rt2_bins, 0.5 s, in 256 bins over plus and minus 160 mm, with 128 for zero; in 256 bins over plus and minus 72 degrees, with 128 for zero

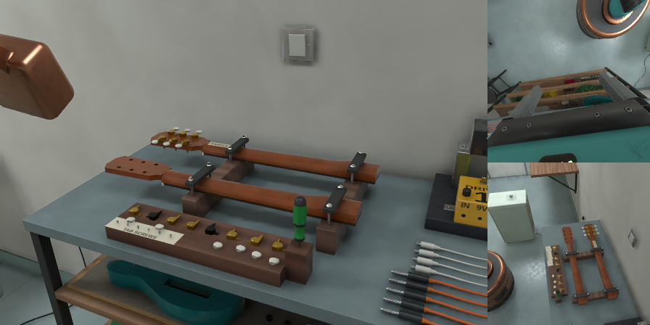R 276 -469 356, 0 0 -100, 0 100 0, 110. Base. Camera 129 -795 555, 83 37 -42, 39 -92 -4

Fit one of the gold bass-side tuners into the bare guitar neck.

0 126 128 128 128 128 128 0 147 132 128
